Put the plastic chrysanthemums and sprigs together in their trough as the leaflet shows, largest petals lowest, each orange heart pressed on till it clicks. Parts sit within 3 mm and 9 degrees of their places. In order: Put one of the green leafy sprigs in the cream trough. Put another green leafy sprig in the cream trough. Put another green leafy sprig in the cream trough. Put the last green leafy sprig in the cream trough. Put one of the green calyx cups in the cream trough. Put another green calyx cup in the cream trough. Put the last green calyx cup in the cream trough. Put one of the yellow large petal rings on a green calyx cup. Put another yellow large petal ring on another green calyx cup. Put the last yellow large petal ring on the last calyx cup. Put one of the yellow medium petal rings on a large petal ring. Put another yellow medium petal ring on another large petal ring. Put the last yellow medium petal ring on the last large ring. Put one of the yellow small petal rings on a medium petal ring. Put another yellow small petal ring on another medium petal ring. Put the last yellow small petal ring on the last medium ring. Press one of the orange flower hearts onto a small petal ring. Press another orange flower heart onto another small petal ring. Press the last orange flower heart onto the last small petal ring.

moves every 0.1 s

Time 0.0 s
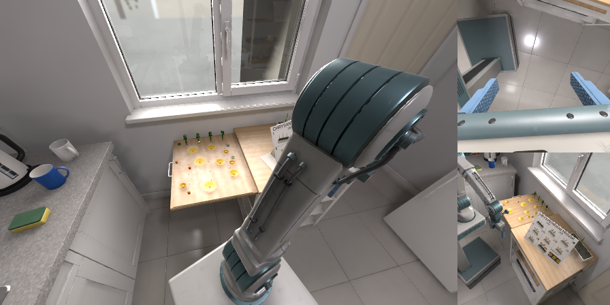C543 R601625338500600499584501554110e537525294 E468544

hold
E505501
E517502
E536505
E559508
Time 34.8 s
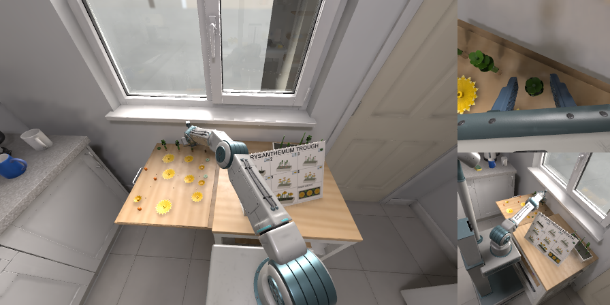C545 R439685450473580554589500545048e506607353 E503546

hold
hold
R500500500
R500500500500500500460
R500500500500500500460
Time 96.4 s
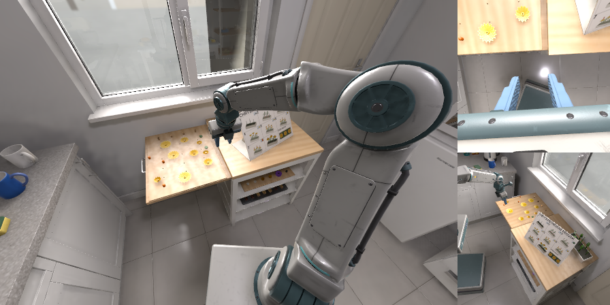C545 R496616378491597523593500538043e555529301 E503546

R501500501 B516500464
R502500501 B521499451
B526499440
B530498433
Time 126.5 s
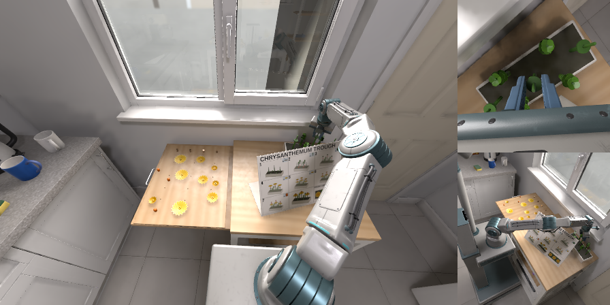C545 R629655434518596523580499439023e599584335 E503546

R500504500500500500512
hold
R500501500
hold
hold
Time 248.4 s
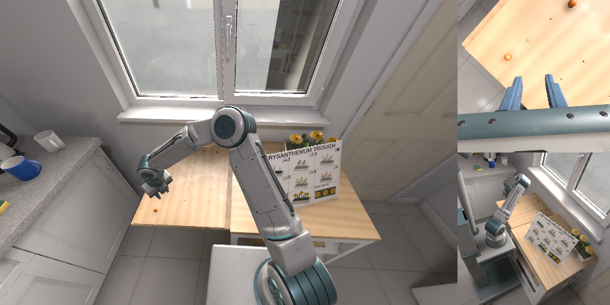C545 R423673349488599510562500579034e504567337 E503546

R458532483500491500500
R473534489500494500500
R487530495e484524502
R495522499500499501500e493517504
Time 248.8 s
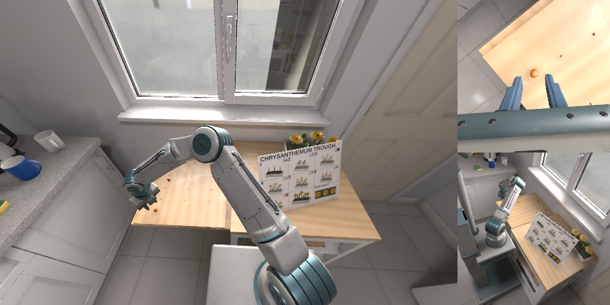C545 R410687344488599508554500584034e491580337 E503546

R500511500
R501503500
hold
hold
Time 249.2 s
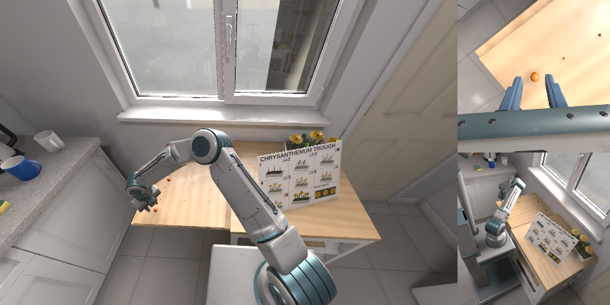C545 R409690344487599508554500584034e490582337 E503546

R500500500
R500501500
R501509500
R501517501
R501519501
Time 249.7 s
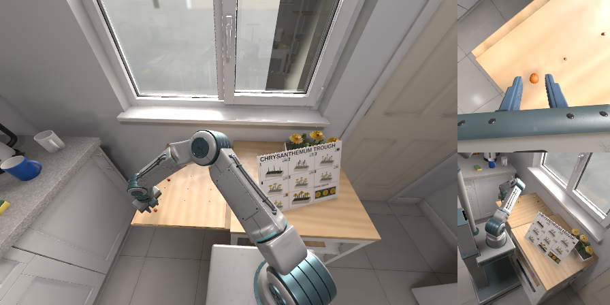C545 R410694344487599508554500584034e489584337 E503546

R500516500
R500510500
R500505500
hold
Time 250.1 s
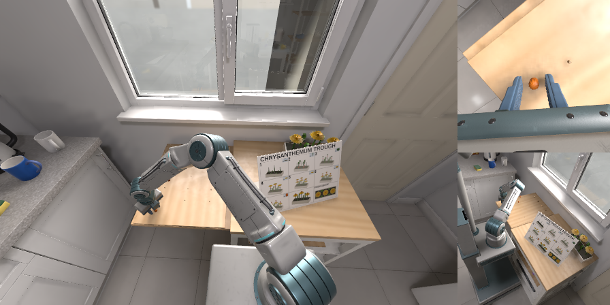C545 R410698344487599508554500584034e488587338 E503546

hold
R500500500500500500466
hold
hold
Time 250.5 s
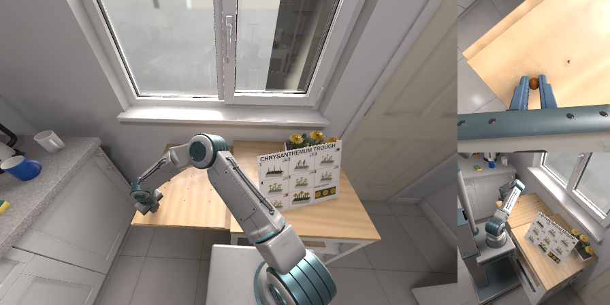C545 R410699344487599508554500584015e488587338 E503546

hold
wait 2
R500490500
R502479501
R511469505500502500500
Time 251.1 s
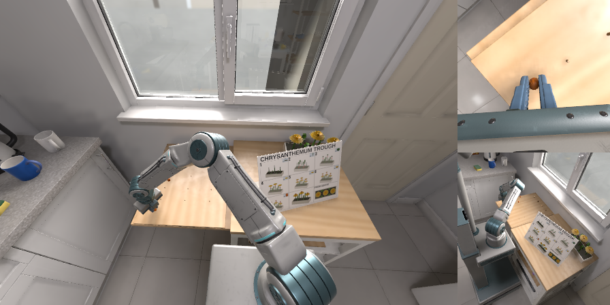C545 R410695344487599508554500584014e489584337 E503546

R522465510500504500500e525473503
R537465517500507500500e536468505
R549469522500509499500e542467505
R555473525499510499500
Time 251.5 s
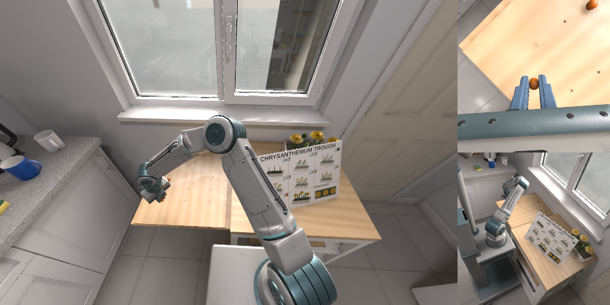C545 R424680351488599510561500579014e503571339 E503546

R557476527499510500500
R558479527500510500500
R559480527500511499500
R558480527499511499500e545480496
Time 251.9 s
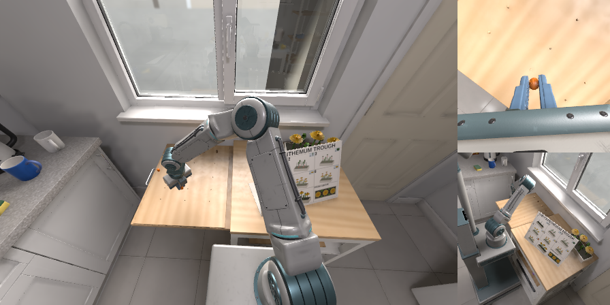C545 R447671362489599511572500569014e522558338 E503546

R558481528499510499500e546482495
R559481528500510500500e544483491
R558481527500511500500e541484489
R558481526500511499500e539487488
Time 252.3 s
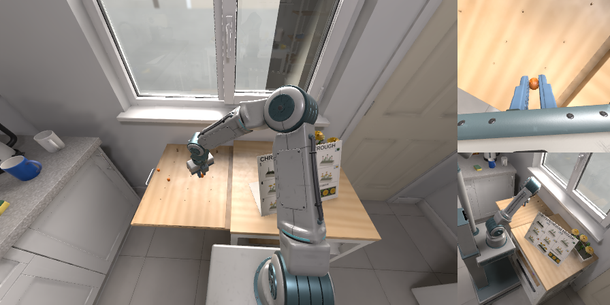C545 R472663374491599512582500557014e540551334 E503546

R558481527500511499500
R558482527500511500500
R558482527499511500500
R559483527499510500500
